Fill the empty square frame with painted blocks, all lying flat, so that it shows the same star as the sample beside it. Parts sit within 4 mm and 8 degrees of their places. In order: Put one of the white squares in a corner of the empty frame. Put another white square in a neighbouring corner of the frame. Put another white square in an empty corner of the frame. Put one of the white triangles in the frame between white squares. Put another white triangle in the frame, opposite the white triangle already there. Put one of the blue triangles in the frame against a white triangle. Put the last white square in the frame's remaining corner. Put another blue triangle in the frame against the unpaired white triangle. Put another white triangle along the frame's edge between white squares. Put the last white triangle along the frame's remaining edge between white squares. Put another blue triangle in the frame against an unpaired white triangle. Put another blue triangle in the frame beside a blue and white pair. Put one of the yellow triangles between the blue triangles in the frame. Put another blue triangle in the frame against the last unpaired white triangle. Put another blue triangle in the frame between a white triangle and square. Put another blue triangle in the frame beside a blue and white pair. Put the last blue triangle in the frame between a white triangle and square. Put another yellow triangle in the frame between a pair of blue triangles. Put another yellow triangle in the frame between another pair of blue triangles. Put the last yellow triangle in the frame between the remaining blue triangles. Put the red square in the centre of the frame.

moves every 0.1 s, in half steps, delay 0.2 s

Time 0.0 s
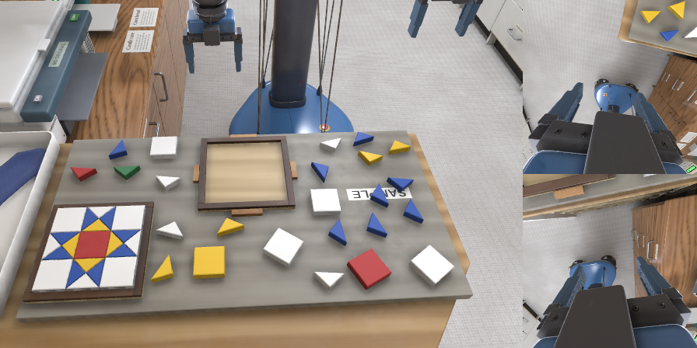C551 R476640442500600500400500492094e483588521 L595617444500600500400500492094e595582520

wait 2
B502499500
B505498499
B508498499
B510497499
B513496499
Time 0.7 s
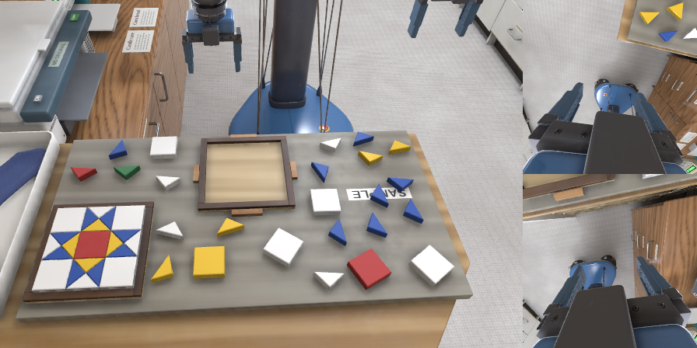C551 R476640441500600500400500492094e483588520 L595616443500600499400500492094e595582519

B515496498
B517496498
L500500500 B519494498
B521493498
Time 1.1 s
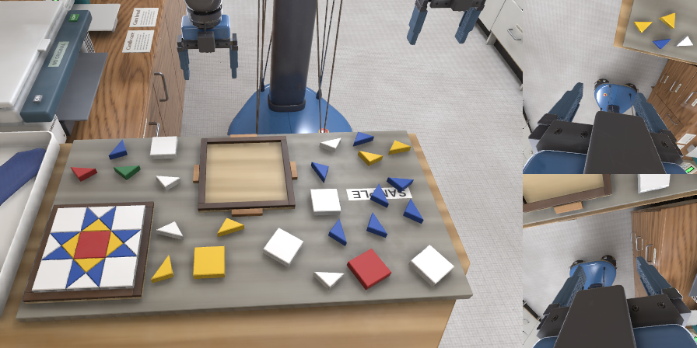C551 R474640435500600500400500492094e481588515 L593617436500600500400500492094e593582514

B523493497
B525493497
B526492497
B528492497
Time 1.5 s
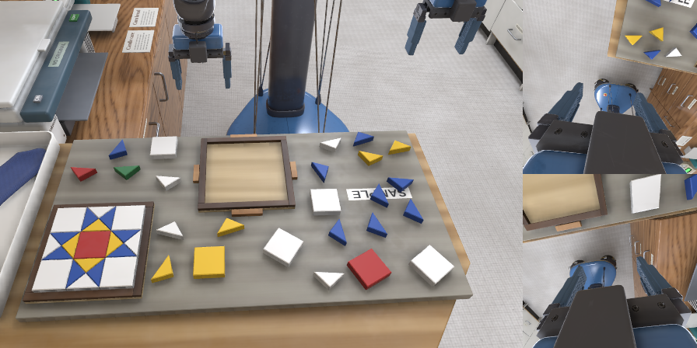C551 R471640426500600500400500493094e479588506 L589616426500600499400500493094e591582504

B529492497
B530491497
B531490496
B533490496
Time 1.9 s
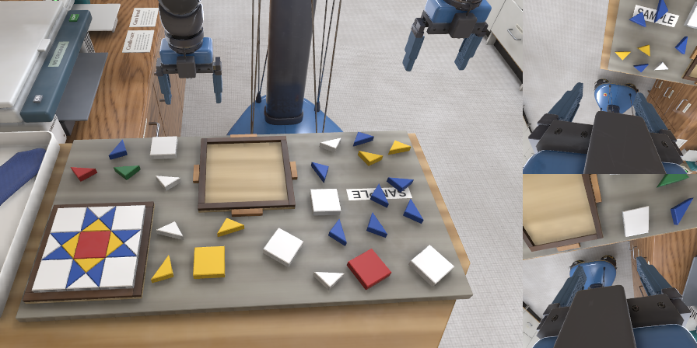C551 R467640413500600500400500494094e475588494 L585617413500600500400500494094e587582491

B533490496
B534490497
B534490497
B534490496
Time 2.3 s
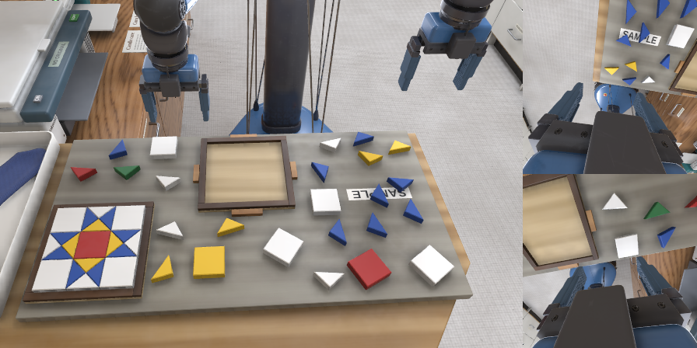C551 R462640401500600500400500495094e471588480 L580617399500600500400500495094e583582476

B534490496
B534490496
B533490496
B533491496
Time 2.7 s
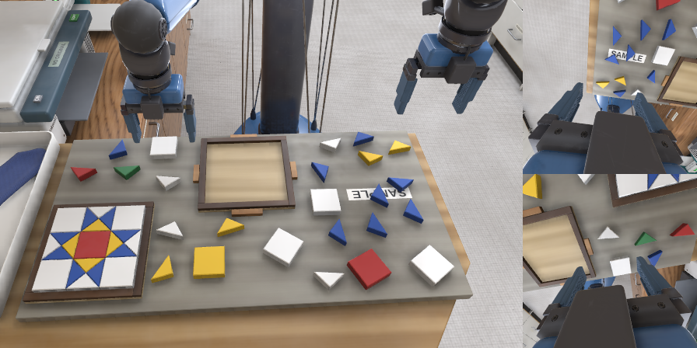C551 R456640385500600500400500496094e466588466 L575617382500600500400500496094e578582460

R500498502 B532491497
B531491497
B530491497
B529491496
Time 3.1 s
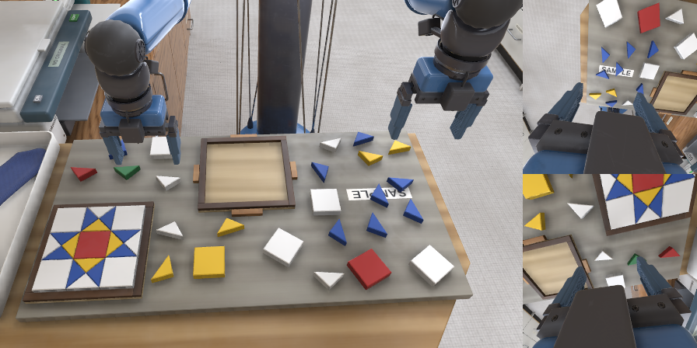C551 R450640371500600500400500498094e462588452 L569617366500600500400500497094e574582445

B527492497
B526493497
B524493497
B522493497
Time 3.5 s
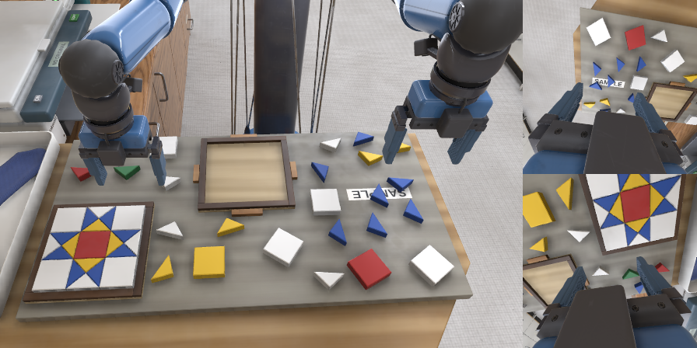C551 R445640359500600500400500498094e458588439 L564617353500600500400500498094e569582431

B520494498
B518495498
B516495498
B514496499
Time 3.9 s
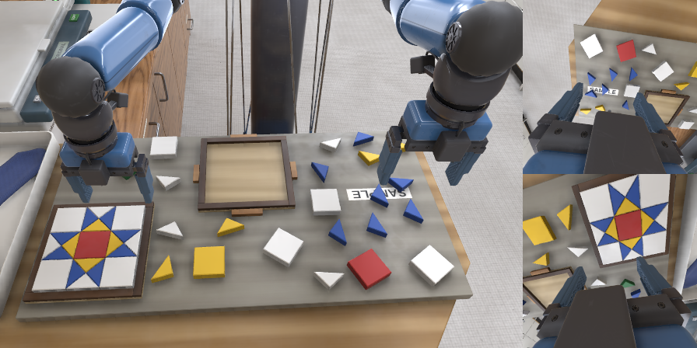C551 R442640350500600500400500499094e454588430 L560617343500600500400500499094e566582421

B511497499
B509497499
B507498499
hold
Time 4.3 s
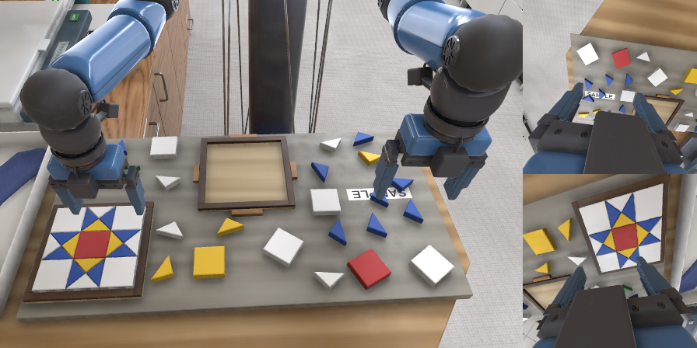C551 R439640345500600500400500500094e452588424 L558617338500600500400500500094e564582414

B501500500
hold
hold
hold
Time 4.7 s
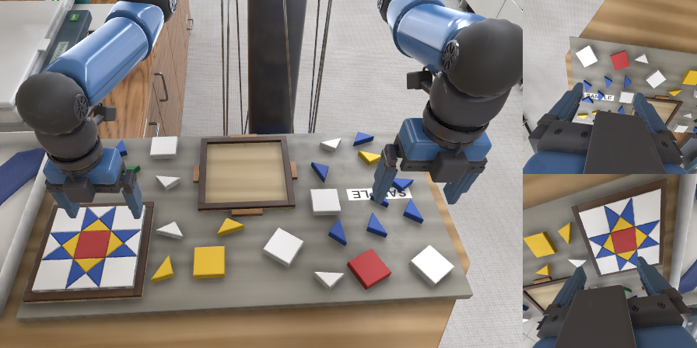C551 R439640343500600500400500500094e452588422 L557617336500600500400500500094e563582412

hold
R514500502500506500469 L502504498500504500469
R533500508500516500500 L508508499500510500500
R565498516500530500500 L516514498500518500500
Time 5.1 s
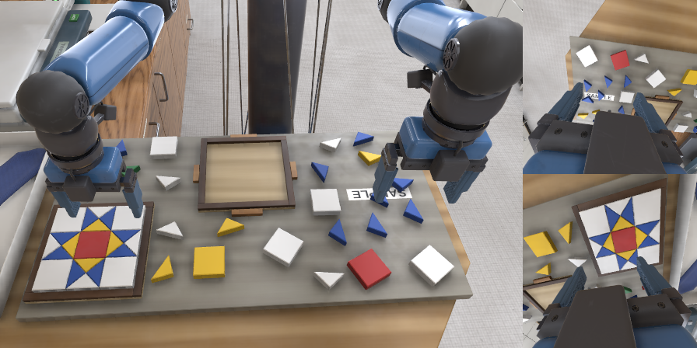C551 R439640344500600500400500501094e452588422 L557617336500600500400500500094e563582412

R592498522500542500500 L522520495500524500500
R612498525500550500500 L526524495500530500500
R621498526500554500500 L527526494500534500500
R623498526500556500500 L527528492500534500500
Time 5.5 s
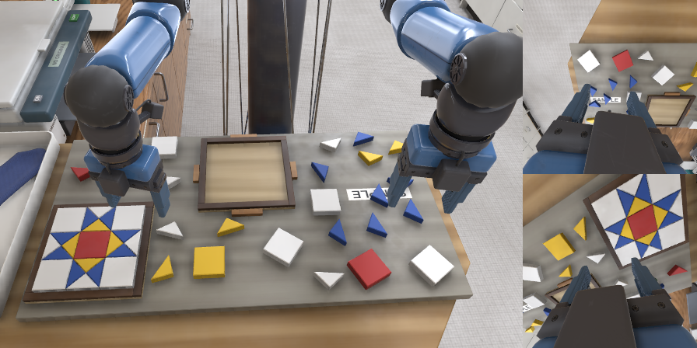C551 R455640347500600500403500526069e457591426 L561621335500600500401500515063e564582412

R623498526500556498500 L525528493500534500500
R623498526500556498500 L525526493500534500500
R623498526500558498500 L527526492498534500500
R623498528500558498500 L527528492498534500500
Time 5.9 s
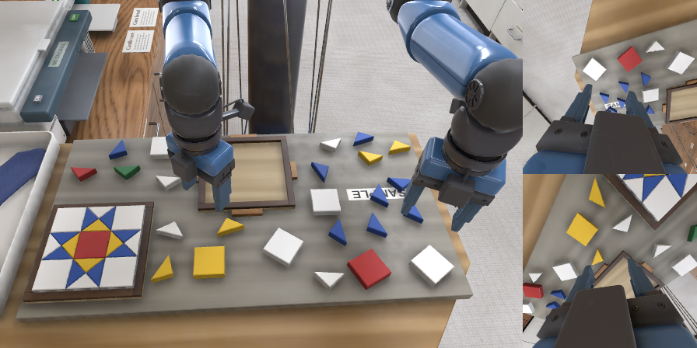C551 R482640353500600500423500564063e466593430 L567627333500600500409500541063e567582412

R625496528502556498500 L526528495500534500500
R625496526502556498500 L527526494500532500500
R620498524500556500500 L525528493500532500500
R606498522500550500500 L521524493500530500500
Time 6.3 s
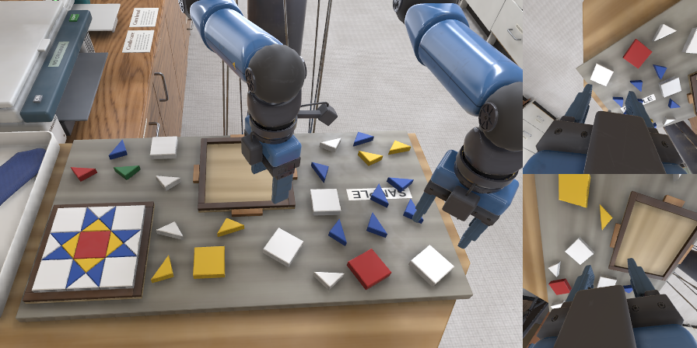C551 R510639359500600500457500590063e476592431 L573633332500600500423500563063e569581411

R587498519500542498500 L520518495500524500500
R558498514500528498500 L514512498500516498500
R534498510500516498500 L506508499500510498500
R515498504500508498500
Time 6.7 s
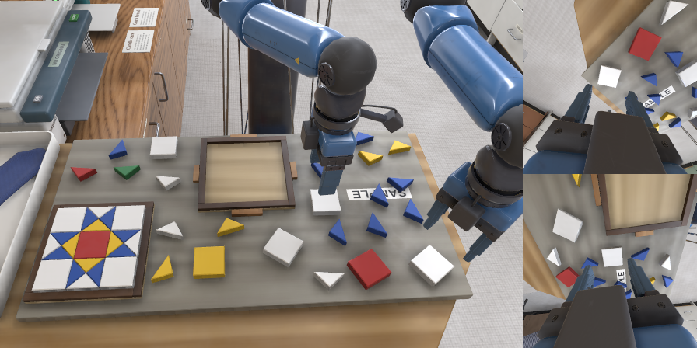C551 R532639363499600500490500600063e486588429 L578638331500600501437499578063e572580410

hold
R500500500
hold
hold
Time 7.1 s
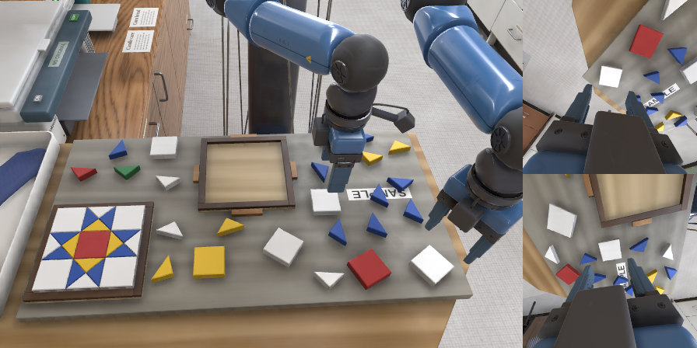C551 R534639364500600500496500600063e488587429 L578639330500600500439500580063e572579410

hold
R500504500 L500504500
R498516500e500516500 L500516500e500518502
R498532500e500534500 L500532500e500536502
R500544500e500544500 L500546500e500544502
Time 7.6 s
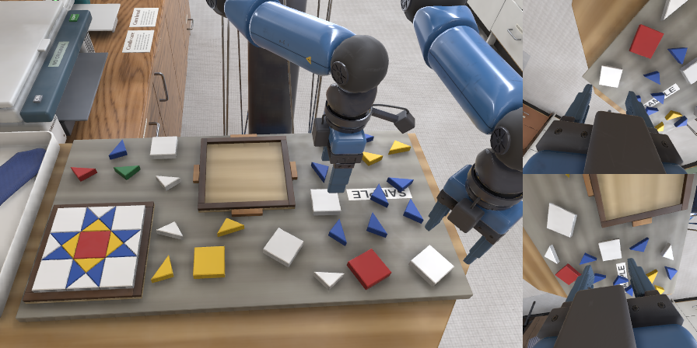C551 R535639364500600500495500600063e488587429 L578639330500600500439500580063e572579410

R502550500e500542500 L500550500e500544500
R502546500e500542500 L500546500e500542502
R500538500e500540500 L500538500e500542502
R498526500e500540500 L500524500e500540502
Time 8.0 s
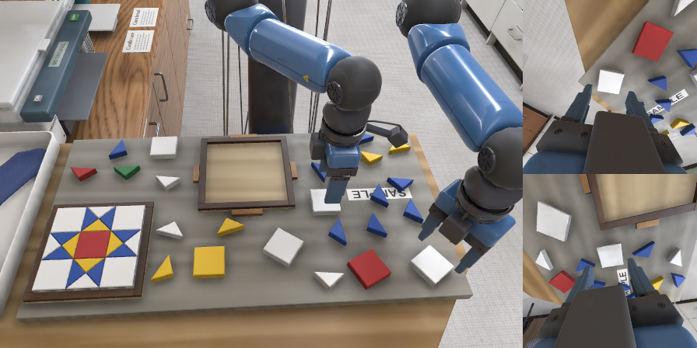C551 R535649364500600500495500600063e488596429 L578649330500600500439500580063e572588410

L500510500
hold
hold
R500502502
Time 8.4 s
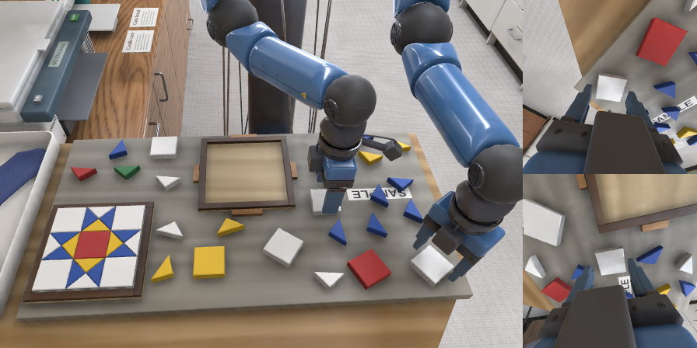C551 R534655364500600500495500600063e488603429 L578655330500600500439500580063e572596410

hold
hold
R500504502
R501510504
R501514504
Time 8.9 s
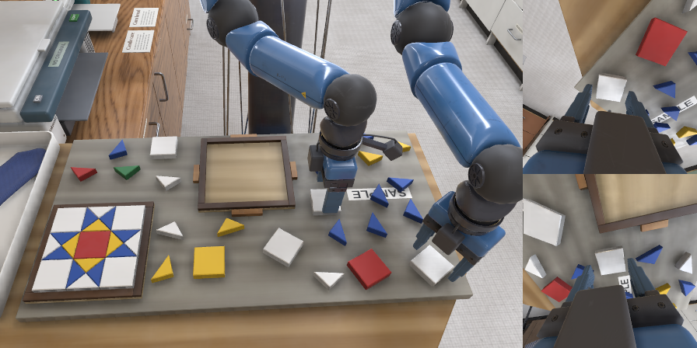C551 R535655364500600500495500600063e488603429 L578655330500600500439500579063e572595410

R501518504
R500520502
R500518502
R500512500
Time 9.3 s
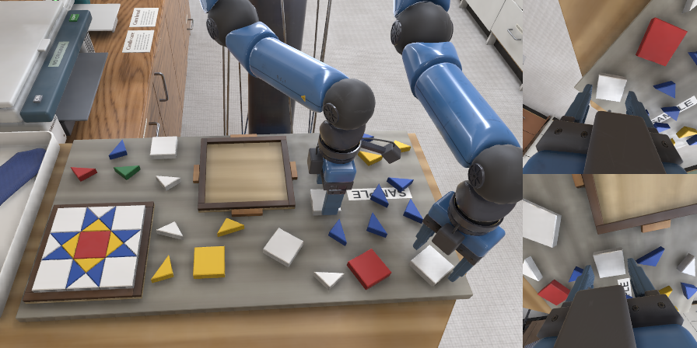C551 R535658365500600500495500600063e488603429 L578655330500600500439500580063e572595410

R500508500
hold
hold
R500500500498500500486
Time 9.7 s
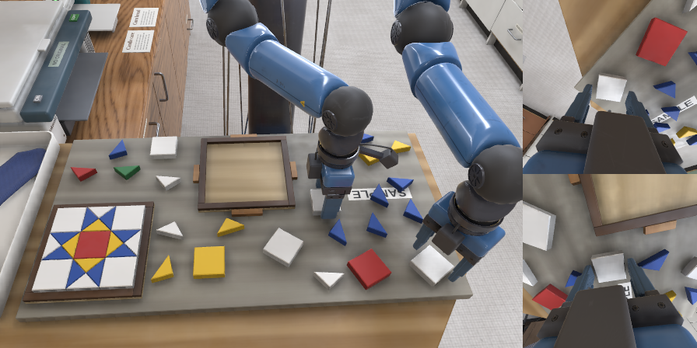C551 R535661365500600500495500600063e488603430 L578655330500600500439500579063e572595410

hold
hold
hold
hold
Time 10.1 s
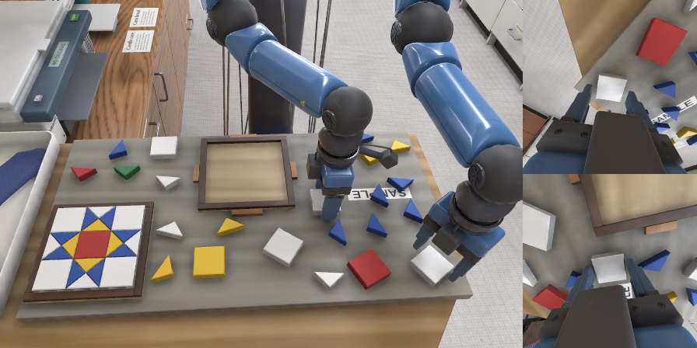C551 R535661365500600500495500600059e488604430 L578655330500600500439500580063e572595410

hold
R500480502
R498464502
R490462513
R477466527
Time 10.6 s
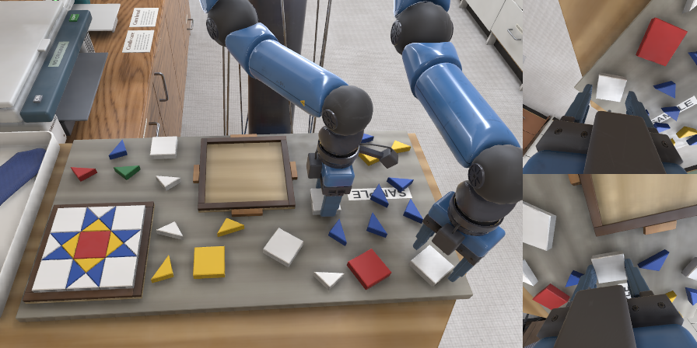C551 R535659365500600499495501600053e488604430 L578655330500600500439500579063e572595410

R458476550502500502500
R439488573
R425496591500498500500
R420500595
